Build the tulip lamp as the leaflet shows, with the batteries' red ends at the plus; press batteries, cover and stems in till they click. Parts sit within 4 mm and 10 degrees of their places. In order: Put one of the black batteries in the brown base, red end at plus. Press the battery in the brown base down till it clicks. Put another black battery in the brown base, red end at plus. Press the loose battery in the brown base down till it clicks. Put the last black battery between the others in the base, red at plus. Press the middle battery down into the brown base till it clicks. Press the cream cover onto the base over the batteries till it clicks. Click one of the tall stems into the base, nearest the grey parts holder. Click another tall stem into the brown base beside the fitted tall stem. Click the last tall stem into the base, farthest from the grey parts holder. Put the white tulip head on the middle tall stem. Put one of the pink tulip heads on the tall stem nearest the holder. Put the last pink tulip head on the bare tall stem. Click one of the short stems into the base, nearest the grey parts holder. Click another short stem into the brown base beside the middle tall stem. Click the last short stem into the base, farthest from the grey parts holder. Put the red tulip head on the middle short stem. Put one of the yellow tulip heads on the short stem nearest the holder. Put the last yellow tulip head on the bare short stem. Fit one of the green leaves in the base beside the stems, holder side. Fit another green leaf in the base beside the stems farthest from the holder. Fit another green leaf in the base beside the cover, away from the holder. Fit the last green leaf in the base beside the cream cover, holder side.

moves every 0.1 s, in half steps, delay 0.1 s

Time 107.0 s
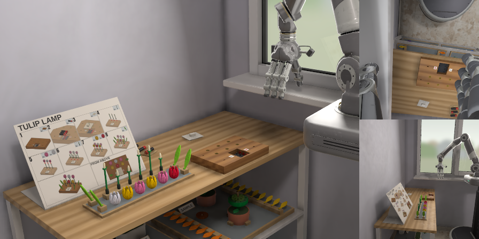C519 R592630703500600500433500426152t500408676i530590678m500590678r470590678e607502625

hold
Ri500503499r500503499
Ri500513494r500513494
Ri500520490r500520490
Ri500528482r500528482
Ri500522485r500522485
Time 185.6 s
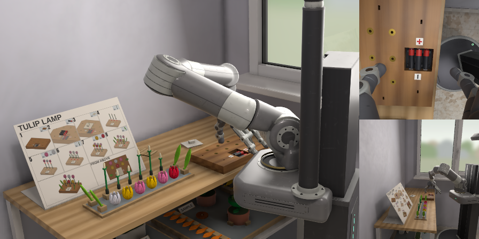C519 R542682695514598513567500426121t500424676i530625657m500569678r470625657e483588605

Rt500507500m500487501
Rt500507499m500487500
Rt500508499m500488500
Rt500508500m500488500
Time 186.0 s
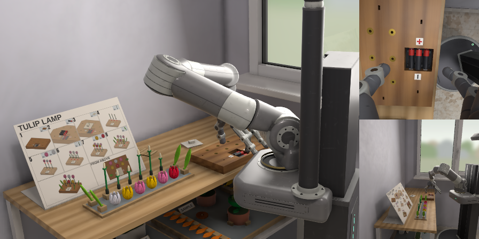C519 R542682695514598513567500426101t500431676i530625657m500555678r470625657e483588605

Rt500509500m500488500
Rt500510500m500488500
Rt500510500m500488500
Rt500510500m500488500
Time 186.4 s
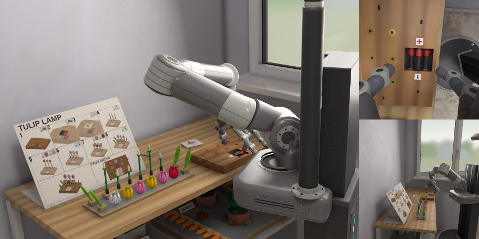C519 R542682695514598513567500426077t500441676i530625657m500541678r470625657e483588605

Rt500510500m500495500
Rt500512500m500495500
Rt500512500m500497500
Rt500512500
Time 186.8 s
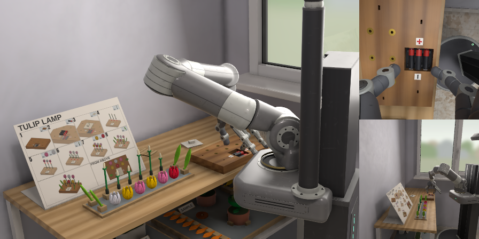C519 R542682695514598513567500426055t500454676i530625657m500532678r470625657e483588605

Rt500512500
Rt500501499m500496499r500499501
Rt500503499i500497503m500492498r500496504
Rt500501500i500500499m500499500r500500501
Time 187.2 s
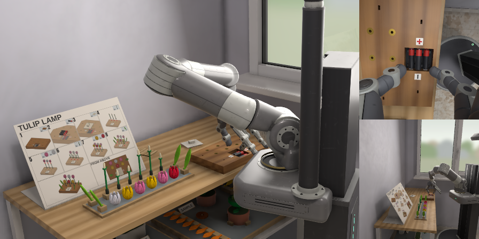C519 R542682695514598513567500426044t500462676i530625657m500530678r470624657e483588605

Rt500505500i500499500m500498500r500499501
Rt500502500i500502498m500504501r500501498
Rm500501500
Rt500503500m500503500r500505496
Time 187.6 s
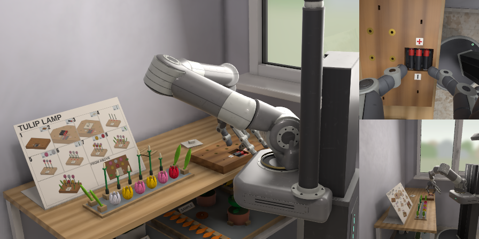C519 R542682695514598513567500426040t500465675i530625657m500528678r470620661e483588605

Rr500503497
hold
Rr500505496
Rr500505496
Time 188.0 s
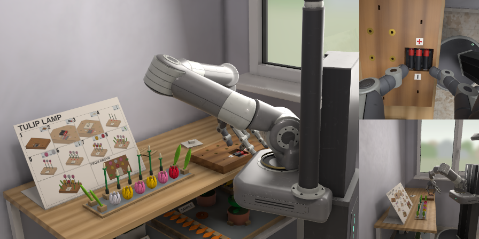C519 R542682695514598513567500426039t500467675i530625657m500530678r470620661e483588605

hold
hold
R506504508495500506500t500504500m500496500
R513508515490500510500
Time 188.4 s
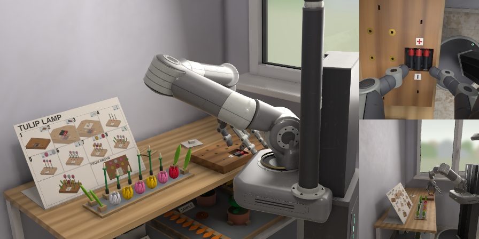C519 R543682696513599511567500426038t500468675i530625657m500530677r470624657e484587607

R516508518488500511500m500496501
R511506512489500513500t500504501m500496501
R506504505t500504500m500496500
Rt500504500m500495500
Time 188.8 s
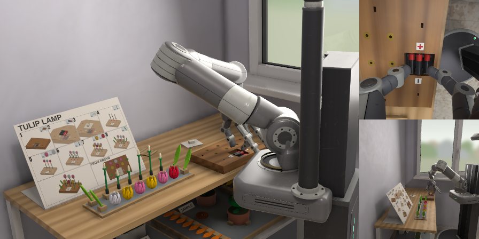C519 R545684699505600504567500426029t500473676i530625657m500525678r470625657e489581619

Rt500505500m500494500
R500500500500500500500t500505500
Rt500505500m500495500
R500500500500498500500t500505500m500494500
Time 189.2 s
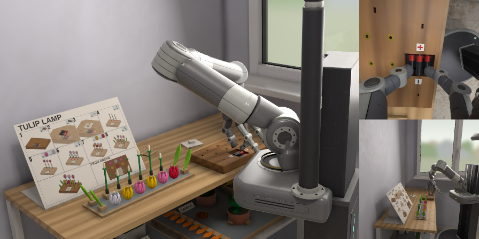C519 R545684699505600504567500426018t500478676i530625657m500519678r470625657e489581619

R499500498500486500500t500505500m500494500
R500500500499472498500t500505500m500494500
R503498500499466498500t500505500m500494500
R500498500497464500500t500505500m500494500
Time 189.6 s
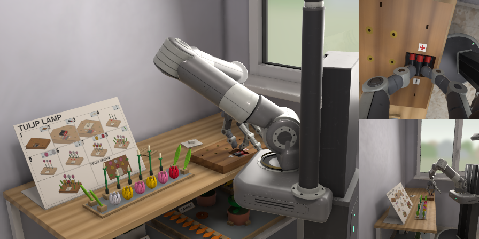C519 R545684699505600505579499439005t500483676i530625657m500512678r470625657e492577619

R500500500499466498500t500505500m500495500
R500500500499468498500t500505500
R499500498499468498500t500505500
R500500500499468498500t500501499m500496498
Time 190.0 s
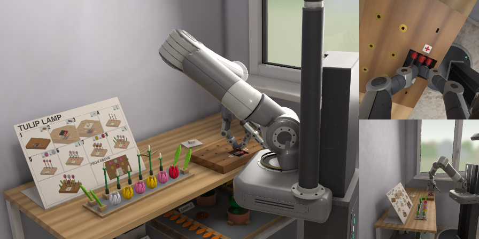C519 R545684699505600505592497462000t500488676i530625657m500509679r470625657e496572619

R500500500499466498500t500503499i500496504m500493497r500498502
R500500500499464498500i500493506r500495504
R500500500499466498500t500503499i500493506r500494505
R500498500499470498500i500495504r500495504
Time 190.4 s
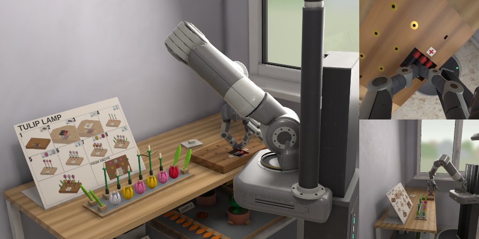C519 R545684699505600505599496488000t500488676i530619662m500507678r470620661e501567619

R500498500499470498500i500495504r500494505
R500500500497468500500i500495504r500494505
R500500500497466500500
R500500500499464498500r500499501
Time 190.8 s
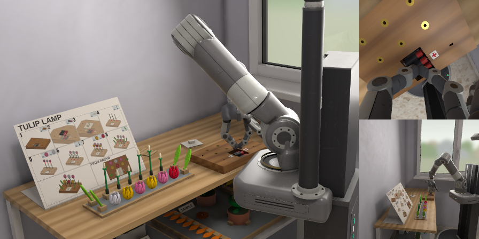C519 R545684699504600504599495513000t500488676i530614666m500507678r470614666e506562620

R502500499499466498500t500502499m500495498r500502499
R502500499499470498500
R500500500499470498500
R500500500499468498500
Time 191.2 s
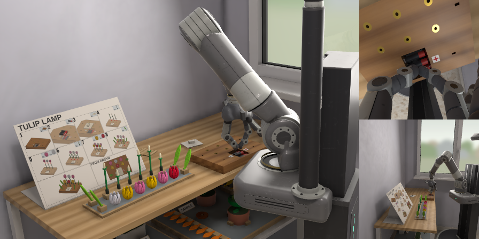C519 R545684698504600504593494535000t500488676i530613666m500507678r470614666e510559620

R500500500499466498500m500496498r500502498
R500500500499464498500
R500498500499466498500
R500498500499472498500
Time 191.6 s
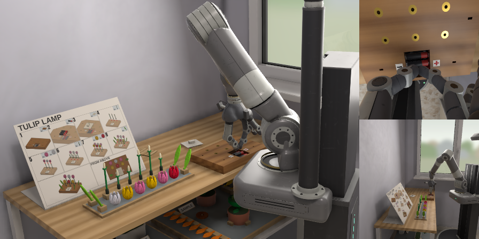C519 R545684698504600505579494561000t500488676i530613666m500507678r470612668e517554621

R500500500499484498500
hold
Rt500501499
hold
R500502500
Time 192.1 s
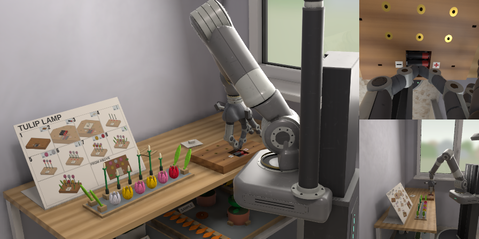C519 R545684698505600505574493567000t500487676i530613666m500507678r470611668e519554621

R500510500
R500518500
R501520502
R500518500
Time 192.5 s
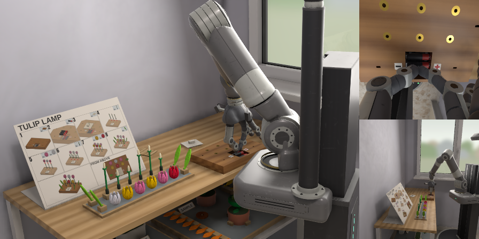C519 R545687699505600504574493567000t500487675i530613666m500507678r470611668e517555623

R500520500
R500524500t500504498i500501499m500494497r500506495
R501526502t500508497i500499500m500487494r500504497
R504532502t500510497i500496502m500483492r500502499
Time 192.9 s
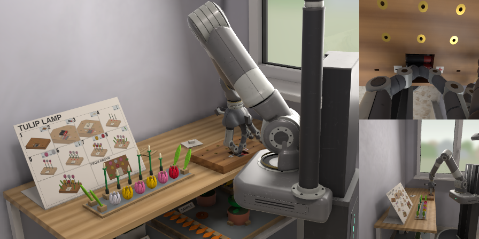C519 R545689698504600504574494567000t500489674i530613666m500507677r470611668e517555625

R504532502i500492505m500483492r500499500
Ri500492505r500498501
Ri500492505r500497502
Rt500510498i500492505m500482493r500493505
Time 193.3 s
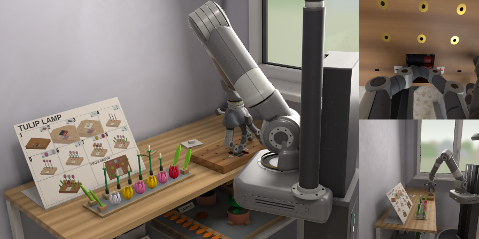C519 R545689698503600504574495567000t500489673i530605671m500507677r470610669e517555626

Ri500493504r500493504
Rr500497502
R502528503r500501499
R502516503i500498501r500499500
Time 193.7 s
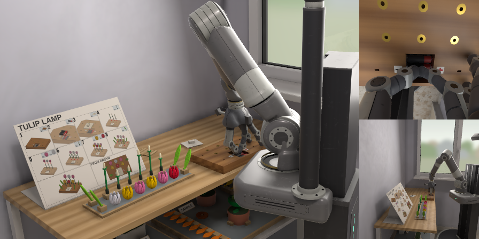C519 R545689698503600504574495567000t500489674i530598675m500506677r470604672e518555626

R501500502r500499501
R503482500m500483492r500497502
R501466504502498499500i500499500r500496502
R485464516500486500500t500505497i500507496m500490494r500503497
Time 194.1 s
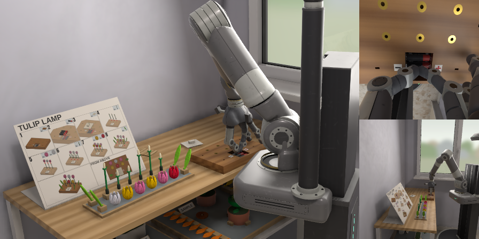C519 R545686698504600504574494567000t500489675i530597676m500506678r470603673e518555624

R471474531499476498500t500495499i500519488m500504498r500510493e498500504
R462488540497468500500t500488501i500523485m500514500r500520486e491508519
R459498542498464501500t500488501i500521485m500514500e495510531
R460502544498464501500m500511501r500513489e497510532
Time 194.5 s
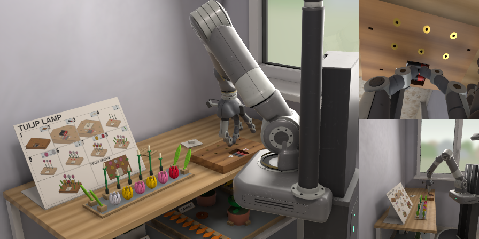C519 R537681707503600504556495583012t500481675i530619662m500517677r470618663e518555626

R459502545498466501500r500507494
R459500545498466501500
R460500544498464501500
R460500544498464501500
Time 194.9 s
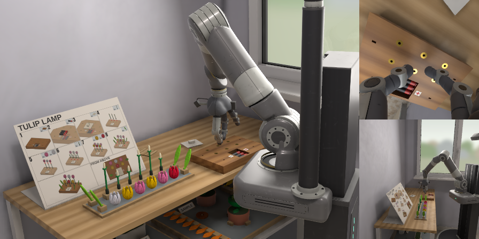C519 R528682717502600503531497595021t500477676i530624657m500521678r470625657e517558633

R459500545498464501500
R458500544498464501500
R460502544498464501500
R459500545498466501500
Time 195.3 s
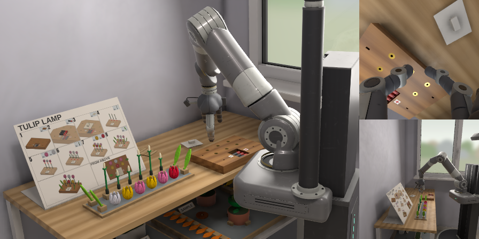C519 R520682725502600501507499600021t500476676i530624657m500521678r470625657e516561639

R459500545498466501500
R459500545500464503500
R460502544498464501500
R458500544498466501500
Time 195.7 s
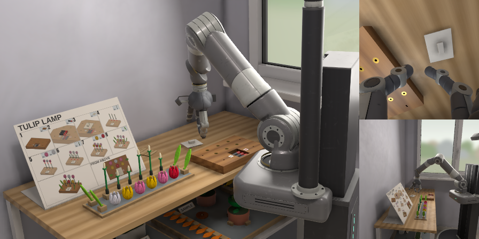C519 R510682737501600500476501597021t500476676i530624657m500521678r470625657e515567649

R459502542498466501500
R466510538498470501500
R474520532500476503500
R483524517501486502500
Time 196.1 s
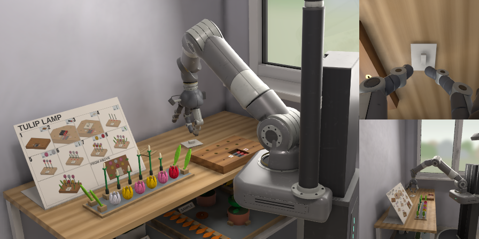C519 R502684745501600498454502589021t500476676i530624657m500521678r470625657e515574657

R496520505e491514504
R499510498
hold
hold
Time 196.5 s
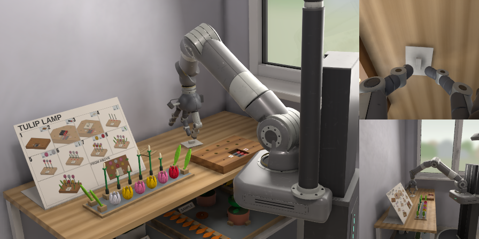C519 R501687746501600499452501588021t500476676i530624657m500521678r470625657e513576658

hold
R502514499
R500526497499502498500
R500526497
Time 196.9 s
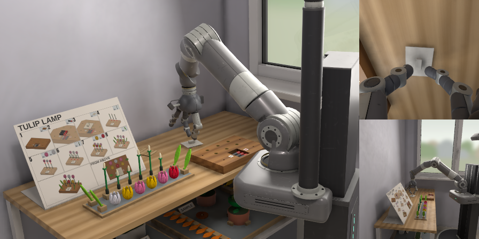C519 R501690745501600498453502588021t500476676i530624657m500521678r470625657e513577658

R500520500
R500516500
R500512500
R500506500
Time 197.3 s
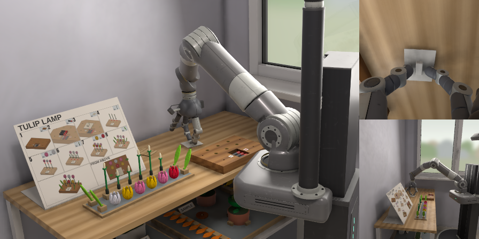C519 R501693745501600498453502588021t500476676i530624657m500521678r470625657e512579659

hold
Rt500504500m500497500
Rt500505500m500496500
hold
Rt500505500m500496500
